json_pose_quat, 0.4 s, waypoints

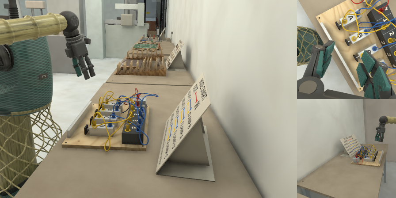R 548 -98 242, 12 25 -96, 90 -44 0, 60. Base. Camera 1201 -1001 501, -33 88 -33, 93 36 3
{"arm": {"position": [0.548, -0.098, 0.242], "rotation": [0.073, -0.839, -0.526, -0.120], "gripper": 0.060}, "base": [0.000, 0.000, 0.000]}

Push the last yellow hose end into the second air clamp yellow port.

{"arm": {"position": [0.511, -0.109, 0.300], "rotation": [0.028, -0.846, -0.530, -0.047]}}
